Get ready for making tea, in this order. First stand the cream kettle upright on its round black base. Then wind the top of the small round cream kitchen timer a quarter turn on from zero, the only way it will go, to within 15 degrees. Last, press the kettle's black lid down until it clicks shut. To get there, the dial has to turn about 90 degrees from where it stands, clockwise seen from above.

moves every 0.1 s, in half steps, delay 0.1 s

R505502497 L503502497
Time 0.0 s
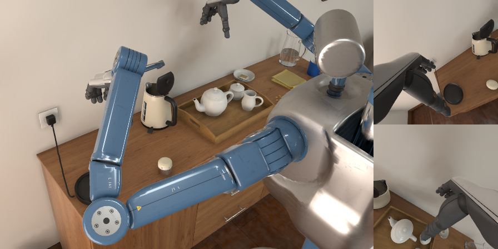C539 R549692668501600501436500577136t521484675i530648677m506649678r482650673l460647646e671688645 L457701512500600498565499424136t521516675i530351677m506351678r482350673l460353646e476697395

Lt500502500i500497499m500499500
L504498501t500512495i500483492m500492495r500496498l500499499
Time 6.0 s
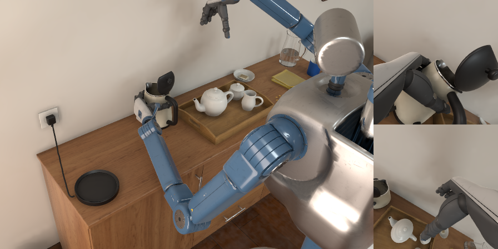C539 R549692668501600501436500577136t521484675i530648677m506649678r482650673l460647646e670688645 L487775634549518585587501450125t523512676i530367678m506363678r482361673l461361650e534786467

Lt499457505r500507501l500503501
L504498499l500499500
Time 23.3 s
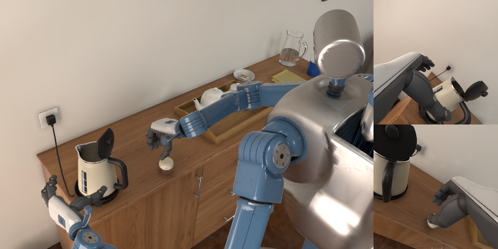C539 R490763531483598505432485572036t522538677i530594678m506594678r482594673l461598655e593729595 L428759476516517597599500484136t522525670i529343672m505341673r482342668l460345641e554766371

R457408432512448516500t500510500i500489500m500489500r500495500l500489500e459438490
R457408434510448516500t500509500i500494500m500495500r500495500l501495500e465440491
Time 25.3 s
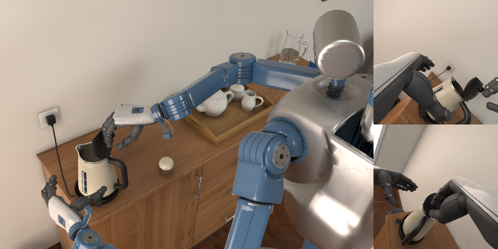C539 R454733506459591501409459503013t522549677i530583678m506583678r482584673l461587655e581699594 L427759476516517597599500484136t522525670i529343672m505341673r482342668l460345641e554766371

R441514521
R445524520e471510449
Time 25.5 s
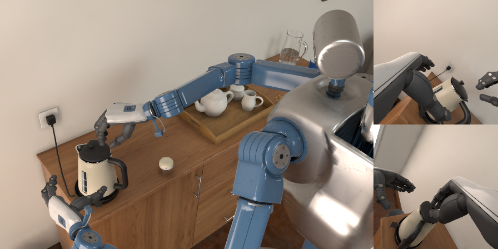C539 R445735508460591501409460503013t522549677i530583678m506584678r482584673l461587655e579699591 L428759476516517597599500484136t522525670i529343672m505341673r482342668l460345641e554766371

R451532519e473514449
R462538514e475520450
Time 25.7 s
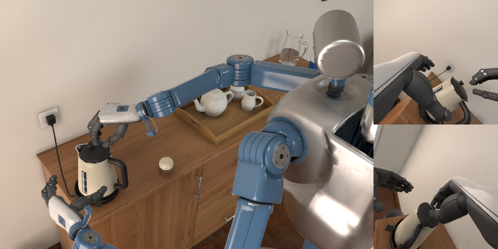C539 R441737510460591501409460503013t522549677i530583678m506584678r482584673l461587655e579699590 L428759476516517597599500484136t522525670i529343672m505341673r482342668l460345641e554766371

R474540512
R485536507
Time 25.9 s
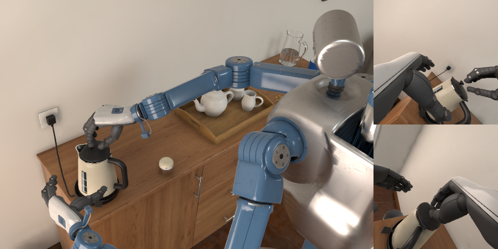C539 R436742512459591501409459503013t522549677i530583678m506584678r482584673l461587655e577701587 L428759476516517597599500484136t522525670i529343672m505341673r482342668l460345641e554766371

R494530501
R500532500
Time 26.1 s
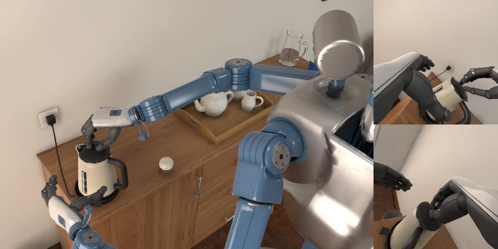C539 R435744512458591501409458503013t522549677i530583678m506583677r482584673l461587655e577703587 L428759476516517597599500484136t522525670i529343672m505341673r482342668l460345641e554766371

R500538500
R500540500m500501503
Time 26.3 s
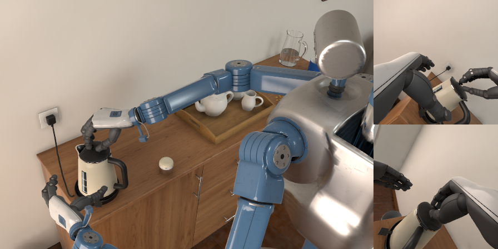C539 R435744512457590501410457503013t522549677i530583678m506583675r482584673l461587655e578704586 L428759476516517597599500484136t522525670i529343672m505341673r482342668l460345641e554766371

R498542502m500501504
hold
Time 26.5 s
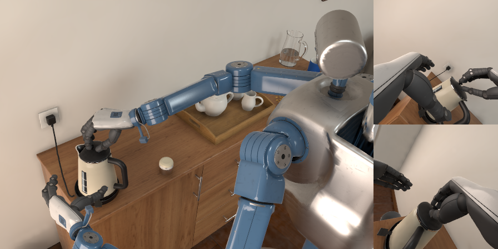C539 R435745512456590502410456502013t522549677i530583678m506583675r482584673l461587655e578705586 L428759476516517597599500484136t522525670i529343672m505341673r482342668l460345641e553766371

Rm500502505
hold
Rm499503506
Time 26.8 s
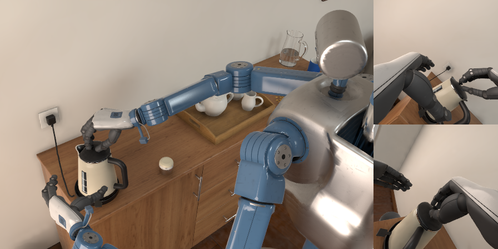C539 R434745512456590502410455502013t522549677i530583678m506582675r482584673l461587655e578705586 L428759476516517597599500484136t522525670i529343672m505341673r482342668l460345641e553766371

R500540502m499503507
R500532502m499504507
R500520502m500505507
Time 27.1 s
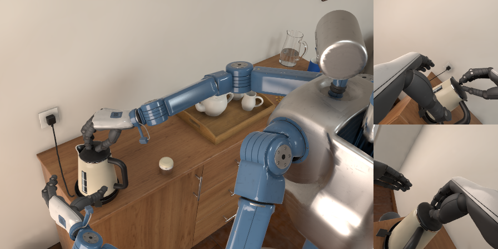C539 R435744512456590502410456502012t522549677i530583678m506581676r482584673l461587655e578705586 L428759476516517597599500484136t522525670i529343672m505341673r482342668l460345641e553766371

R501496504m500506507e479484468
R503468505t500499499i500502500m500508506r500501500l500501500e478470472
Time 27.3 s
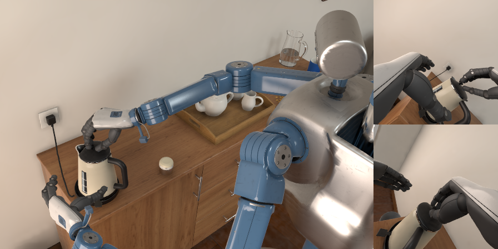C539 R435744512456590502410456502012t522549677i530583678m506581677r482584673l461587655e578705586 L428759476516517597599500484136t522525670i529343672m505341673r482342668l460345641e553766371

R515444505t500496500i500505500m500512504r500505500l500505500e482464481
R537426500t500492500i500508500m500506497r500508500l500508500e489458494
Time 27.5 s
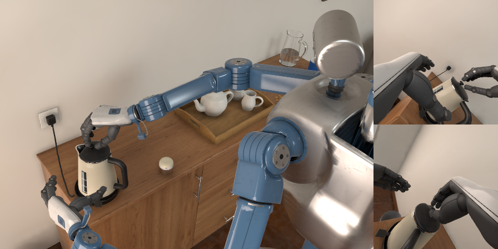C539 R434738513458591501409458503018t522548676i530585678m506590683r482586673l461589655e577700588 L427760476516517597599500484136t522525670i529343672m505341673r482342668l460345641e553766371

R564432503t500490500i500510500m500506495r500510500l500510500e499436515
R585446504t500491500i500509500m500505495r500509500l500509500e507440525
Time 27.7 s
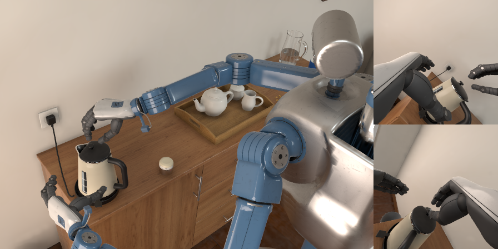C539 R440731513458591501409458503029t522542677i530591678m506593680r482592673l461595655e579694592 L428759476516517597599500484136t522525670i529343672m505341673r482342668l460345641e554766371

R597456506t500494500m500504498e517466529
R602464507e518484527
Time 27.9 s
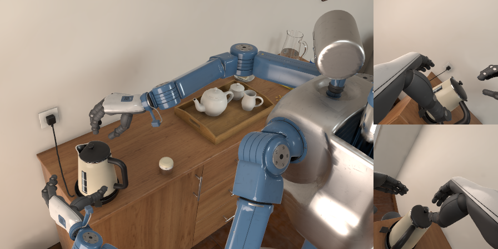C539 R450726514457590501410457503038t521537677i530596678m506597678r482597673l461600655e583689599 L428759476516517597599500484136t522525670i529343672m505341673r482342668l460345641e554766371

R595468506e517488523
R587474504e512484516
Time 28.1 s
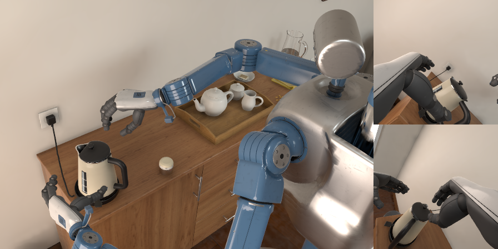C539 R460722515457590501410457503040t521536677i530597678m506597678r482598673l461601655e587687604 L428759476516517597599500484136t522525670i529343672m505341673r482342668l460345641e554766371

R566480500e503480505
R543488501e495472497
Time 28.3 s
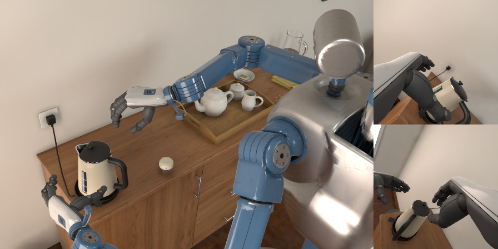C539 R467719515457590501410457503040t521536677i530597678m506597678r482598673l461601655e590685607 L428759476516517597599500484136t522525670i529343672m505341673r482342668l460345641e554766371

R520494500
hold
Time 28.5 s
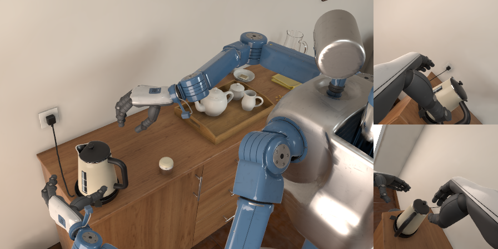C539 R469718515457590501410457503040t521536677i530597678m506597678r482598673l461601655e591682608 L428759476516517597599500484136t522525670i529343672m505341673r482342668l460345641e553766371

hold
hold
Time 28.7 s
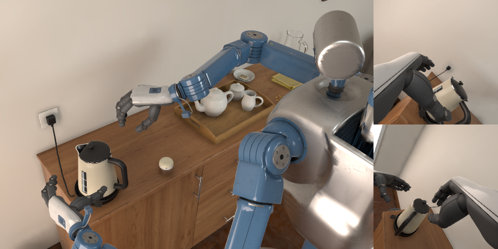C539 R469719515458591501409458503040t521536677i530597678m506597678r482598673l461601655e591682608 L427759476516517597599500484136t522525670i529343672m505341673r482342668l460345641e553766371

R506502499
hold
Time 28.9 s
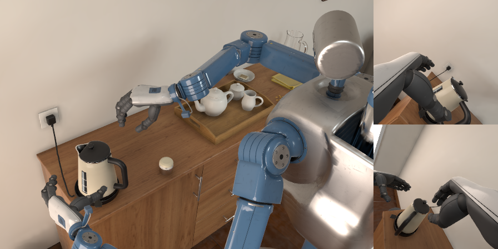C539 R469719515458591501409458503040t521536677i530597678m506597678r482598673l461601655e591682608 L428759476516517597599500484136t522525670i529343672m505341673r482342668l461345641e553766371

hold
hold
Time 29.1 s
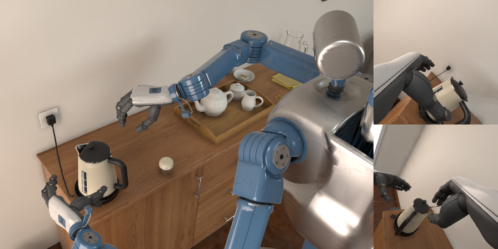C539 R469719515458591501409458503040t521536677i530597678m506597678r482598673l461601655e591682608 L428759476516517597599500484136t522525670i529343672m505341673r482342668l461345641e553766371

hold
hold
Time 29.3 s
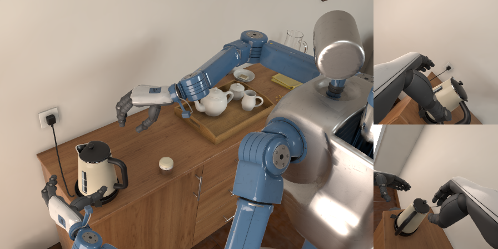C539 R469719515458591501409458503040t521536677i530597678m506597678r482598673l461601655e591682608 L428759476516517597599500484136t522525670i529343672m505341673r482342668l461345641e553766371

hold
hold
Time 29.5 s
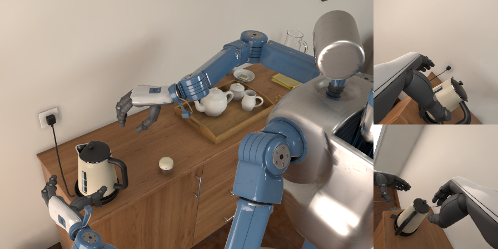C539 R469719515458591501409458503040t521536677i530597678m506597678r482598673l461601655e591682608 L428759476516517597599500484136t522525670i529343672m505341673r482342668l461345641e553766371

done
